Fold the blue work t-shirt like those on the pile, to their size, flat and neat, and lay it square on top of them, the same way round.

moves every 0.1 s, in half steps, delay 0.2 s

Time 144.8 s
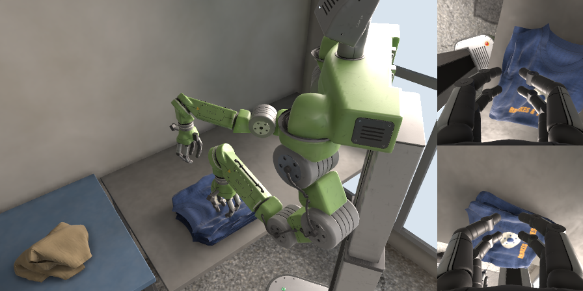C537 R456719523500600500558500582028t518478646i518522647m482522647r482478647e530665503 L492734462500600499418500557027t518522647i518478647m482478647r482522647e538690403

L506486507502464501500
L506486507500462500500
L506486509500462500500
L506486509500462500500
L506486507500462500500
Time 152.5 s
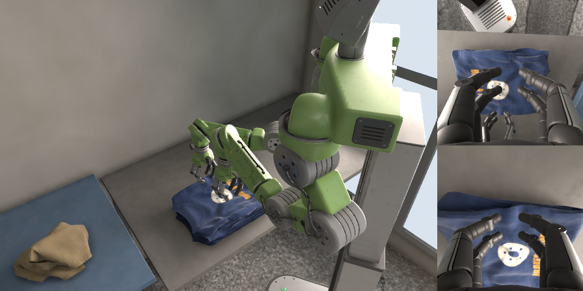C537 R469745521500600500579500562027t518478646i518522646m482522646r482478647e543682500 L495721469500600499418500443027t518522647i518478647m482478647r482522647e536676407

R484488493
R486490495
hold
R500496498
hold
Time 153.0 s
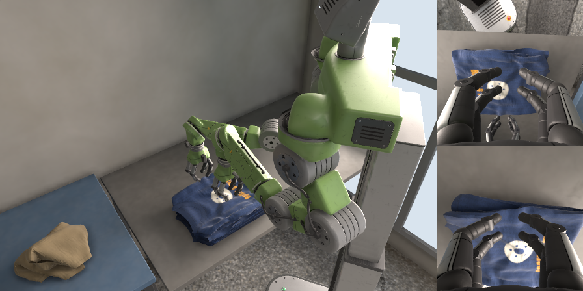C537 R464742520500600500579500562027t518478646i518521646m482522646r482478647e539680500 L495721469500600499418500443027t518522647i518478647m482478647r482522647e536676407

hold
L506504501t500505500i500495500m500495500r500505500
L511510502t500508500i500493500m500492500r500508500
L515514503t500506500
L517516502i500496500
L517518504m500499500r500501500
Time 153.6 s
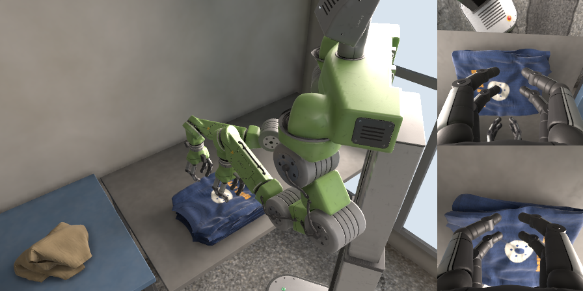C537 R465742520500600500579500562027t518478646i518521646m482522646r482478647e539680500 L497723470500600499418500443040t518528647i518473647m482472647r482528647e537676406

L517520504
L518522506
L518524506
L517526504
L517526504
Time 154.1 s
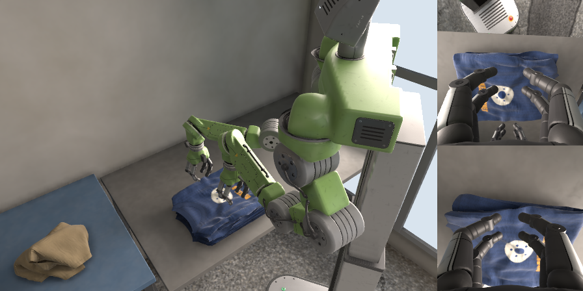C537 R465742520500600500579500562027t518478646i518521646m482522646r482478647e539680500 L501729472500600499418500443042t518529647i518471647m482471647r482529647e538679405

L515528505
L514530505
L514532505
L514532505
L512530505
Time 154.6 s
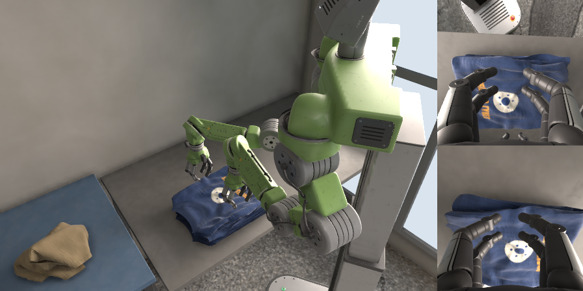C537 R465742520500600500579500562027t518478646i518521646m482522646r482478647e539680500 L504737473500600499418500443042t518529647i518471647m482471647r482529647e539682405

L509532504
L507532503
L504532501
L502530501
L499528504
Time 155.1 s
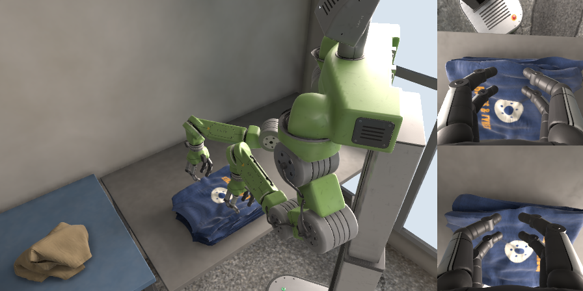C537 R465742520500600500579500562027t518478646i518521646m482522646r482478647e539680500 L506745474500600499418500442042t518529647i518471647m482471647r482529647e539685405

L497526507
L496524507
L496522507
L496520509
L496516507
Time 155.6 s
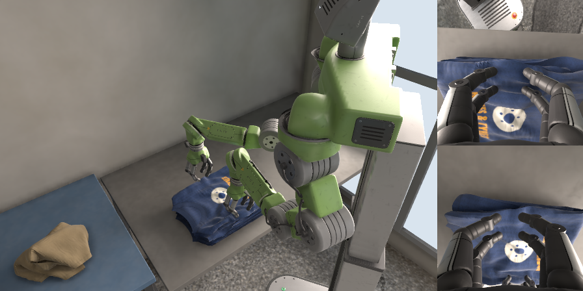C537 R465742520500600500579500562027t518478646i518521646m482522646r482478647e539680500 L505752476500600499418500443042t518529647i518471647m482471647r482529647e538687407

L494512508
Lt500501500
L500504502
L502502500
hold
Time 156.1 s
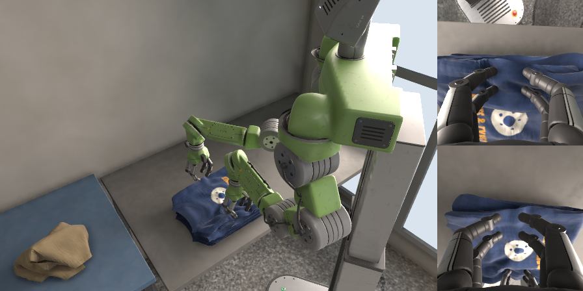C537 R465742520500600500579500562027t518478646i518521646m482522646r482478647e539680500 L504755478500600499418499443041t518528646i518471646m482471647r482529647e537688409

hold
hold
Lt500502500
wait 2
L503504497r500501500
L505504495
L506504492
L508504490i500499501m500499500
L506502490t500501501
L506498492i500498500
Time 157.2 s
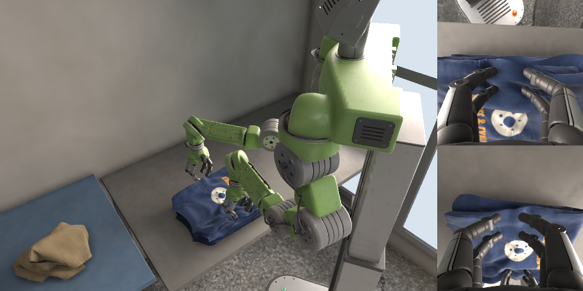C537 R465742520500600500579500562027t518478646i518521646m482522646r482478647e539680500 L504755477500600500418500442042t518529646i518471646m482471647r482529647e538688408

L505490495
L503484497
L501478498
L501474498i500500501
L500474498t500499500i500501500
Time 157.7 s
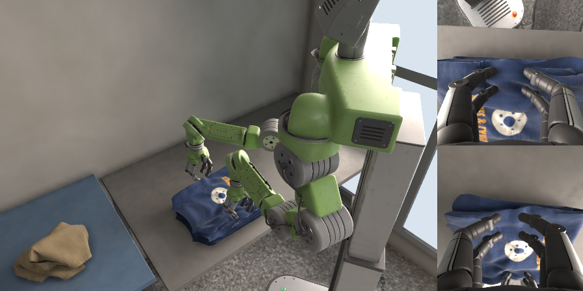C537 R465742520500600500579500562027t518478646i518521646m482522646r482478647e539680500 L505753476500600500418500442044t518530647i518470647m482471647r482529647e538687407

L500474498
L497478497
L495478495
L488480493
L481480488
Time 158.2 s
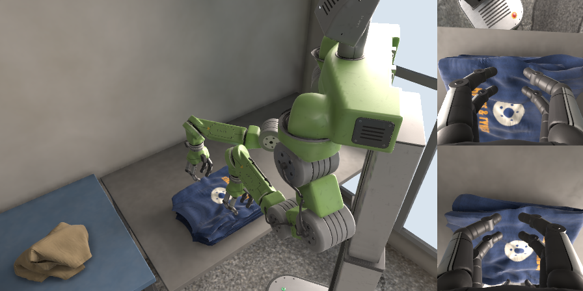C537 R465742520500600500579500562027t518478646i518521646m482522646r482478647e539680500 L504747476500600500418500442042t518529647i518471647m482471647r482529647e538685406

L472484486
L467486483
L465488482
L465492482
L465498482
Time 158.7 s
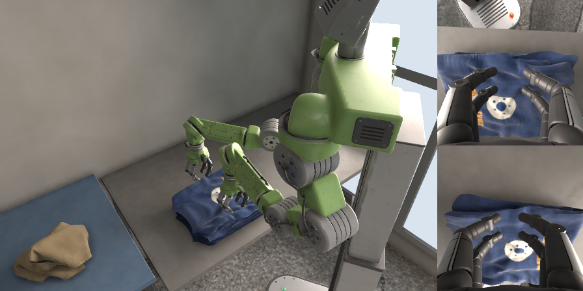C537 R465742520500600500579500562027t518478646i518521646m482522646r482478647e539680500 L498742472500600500418500443042t518529647i518471647m482471647r482529647e537684406

L465504482
L467508481
L467510483
L472512484
L476516487500500502500
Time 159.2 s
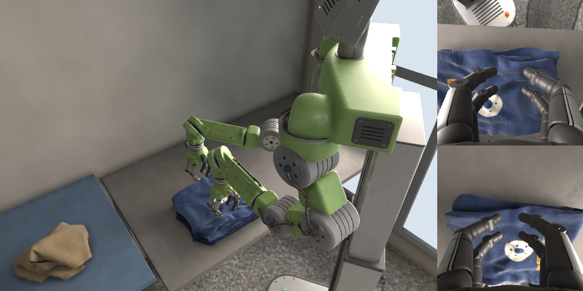C537 R465742520500600500579500562027t518478646i518521646m482522646r482478647e539680500 L488743468500600500418500443042t518529647i518471647m482471647r482529647e535685407

L485520489
L492520492
L498524492
L502526491
L504526491
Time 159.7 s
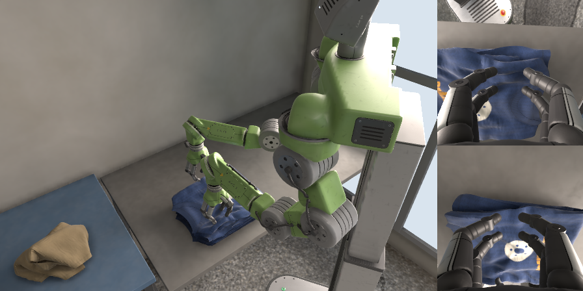C537 R465742520500600500579500562027t518478646i518521646m482522646r482478647e539680500 L483748465500600500418500443042t518529647i518471647m482471647r482529647e534687407

L506522490
L508518492
L508516490
L506510492
L505506495
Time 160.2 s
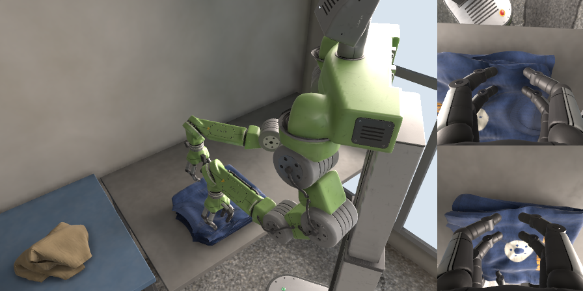C537 R465742520500600500579500562027t518478646i518521646m482522646r482478647e539680500 L484754463500600500418500443042t518529647i518471646m482471647r482529647e536689405

Lm500501500
Lt500500499i500499501
Li500498501
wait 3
L503494497
L503484497i500497501
L501474498m500499500
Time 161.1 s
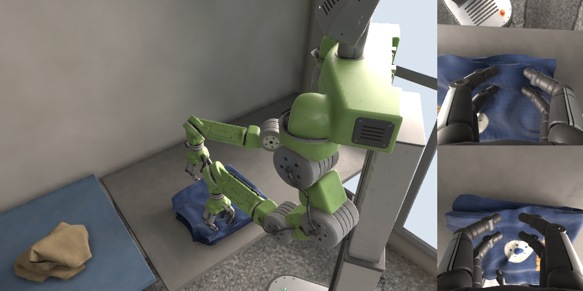C537 R465742520500600500579500562027t518478646i518521646m482522646r482478647e539680500 L485755463500600500418500443042t518529646i518472646m482471647r482529647e536689405

L501468498
L501464498i500499500
L502462500i500501500
L501460498
L502462491
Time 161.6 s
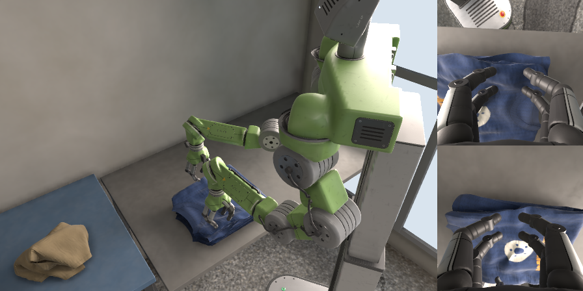C537 R465742520500600500579500562027t518478646i518521646m482522646r482478647e539680500 L485747462499600500418499443044t518529646i518469647m482471647r482529647e536686404

L499464488
L499468486
L499472486
L501478487
hold
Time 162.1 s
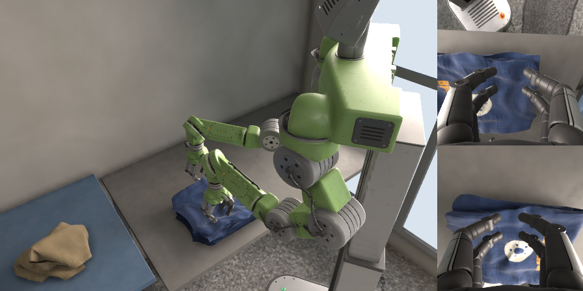C537 R465742520500600500579500562027t518478646i518521646m482522646r482478647e539680500 L484738460499600500418499443043t518529646i518470647m482470647r482529647e537683403

L501494498
hold
hold
hold
R502498500
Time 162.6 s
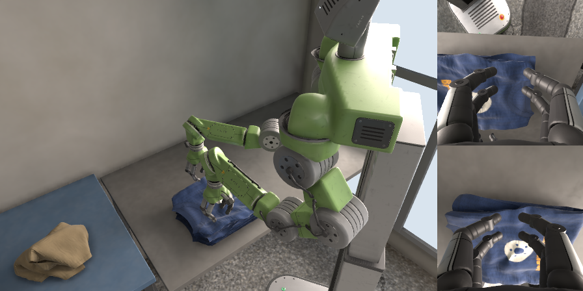C537 R464742520500600500579500562027t518478646i518521646m482522646r482478647e539680500 L484736459500600500418499443043t518529646i518470647m482470647r482529647e537682403

Re498508500 Le499508502
R502496500e498514500 Le497516505
Re499520502 L502498500e495518505
Re497518503 Le495514505
Re497514503 Le497512505
Re497508503 Le497508503
